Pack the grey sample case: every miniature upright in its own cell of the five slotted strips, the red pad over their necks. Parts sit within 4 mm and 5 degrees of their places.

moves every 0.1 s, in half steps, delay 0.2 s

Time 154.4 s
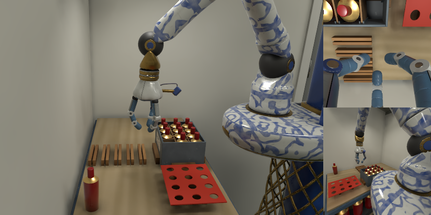C518 R491578456497600499463498407028t500478646i519511647m481511647e558463462

R445500401496500504500
R443500401e474554455
R443500403e472564455
R443500403
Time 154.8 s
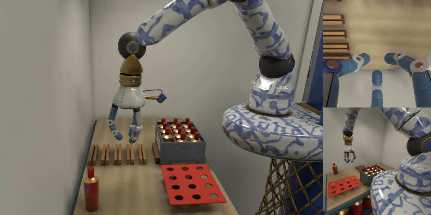C518 R480578434496600498463497407028t500478646i519511647m481511647e552472453

R445500405
R447502411496500504500
R456504428
R469504452
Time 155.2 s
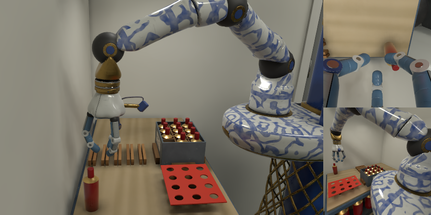C518 R468578413495600498463496407028t500478646i519511647m481511647e545488444

R483504475
R491506490
R496504496
hold
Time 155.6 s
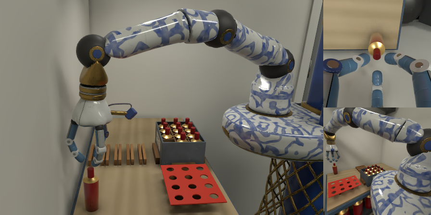C518 R463579404494600497462495407028t500478646i519511647m481511647e539502442

R500500500
hold
R500504502t500502501i497498500m502498500
R500526502t500504501i495497500m504497500
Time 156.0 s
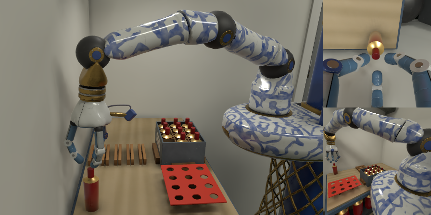C518 R463579404494600496462494407028t500478646i519511647m481511647e538502442

R500548502t500504500m504497500
R498546500t500506500i495497500m505498500
R498530500t500506500i495497500m505498500
R500512500t500505500i495497500m505498500
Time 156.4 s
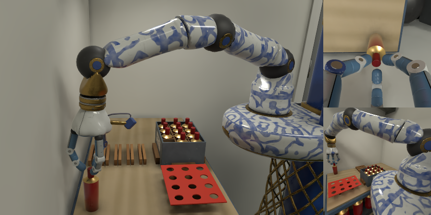C518 R463586404494600496462494407019t500482647i515509647m485509647e538504442

Rt500501500i494497500m505497500
Rt500504498i495497497m505497497
Rt500509495i489494493m510494493
Rt500515492i484491488m516491489
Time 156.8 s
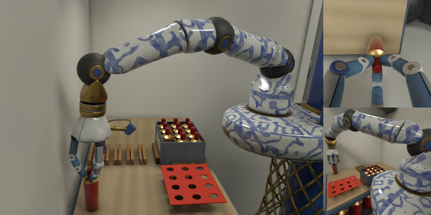C518 R463588404494600496462494408012t500485648i512507648m488507648e537506441

hold
R500496502i484490490
R502478504
R509458512
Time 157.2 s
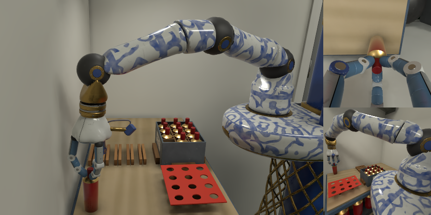C518 R463589404494600496462494407010t500487646i511507646m489507646e537506441

R528446533i485490490
R547444554
R558444565500500498500e555396517
R560446569
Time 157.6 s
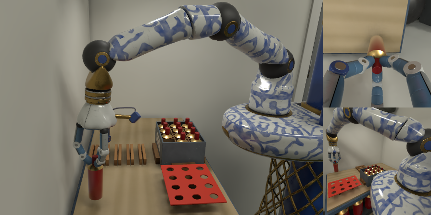C518 R466580409494600496463494407010t500487646i511507646m489507646e541497442

R560448571
R562448573
R562452571
R564458573504500496500
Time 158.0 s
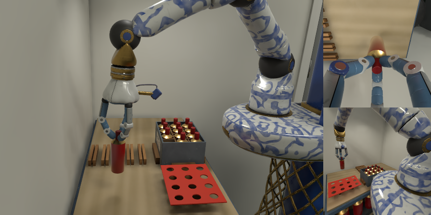C518 R479569423494600495463493407010t500487646i511507646m489507646e552476448

R564466577
R566474579
R566484579
R568490578
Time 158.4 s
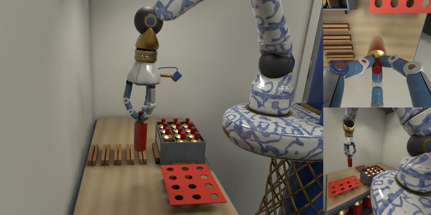C518 R492561439494600496463494407010t500487646i511507646m489507646e564461458

R566496577502500496500
R560500569
R545504554
R530506536
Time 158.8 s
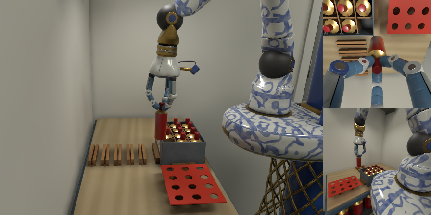C518 R506559456495600496463495407010t500487646i511507646m489507646e575452470

R515506519
R506506508
hold
hold
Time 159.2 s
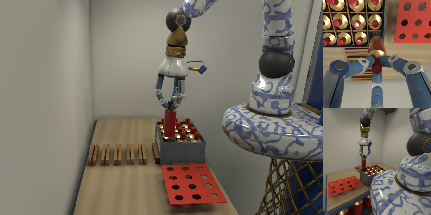C518 R512561462496600497463495407010t500487646i511507646m489507646e579449475

hold
R500522498504500500500e489508479
R498548498506500500500e474518463
R498576498
